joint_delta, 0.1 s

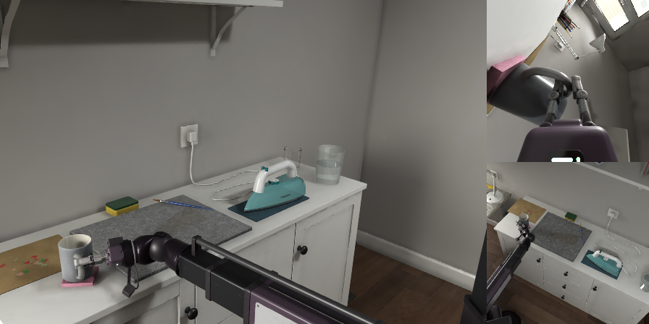R joints 41 98 78 86 -62 -45, 726 -374 81, 93 36 -5, -23 68 70, 12. Torso joints 395. Camera 367 547 660, -2 -95 -32, -100 1 3

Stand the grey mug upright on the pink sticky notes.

R500500500496499517512
